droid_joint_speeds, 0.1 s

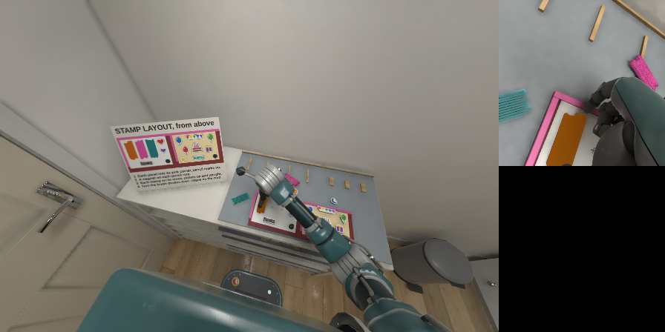R joints 27 15 -54 105 15 -100 67, 425 32 51, -33 7 -94, 92 -18 -34, 45, tips 15 6 121, 15 88 122, 6 44 74, -10 40 66, -22 39 59. Torso joints 835. Base. Head 14 54. Camera 124 16 696, 57 14 -81, 24 -97 0

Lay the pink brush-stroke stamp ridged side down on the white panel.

[0.11, 0.00, 0.02, -0.04, 0.09, -0.02, -0.02, 0.53, 0.000, 0.000, 0.000, 0.000, 0.000, 0.000, 0.000, 0.000, 0.000, 0.000, 0.000, 0.000, 0.000, 0.000, 0.000, -0.001, 0.000, 0.000, 0.00, 0.00, 0.00]
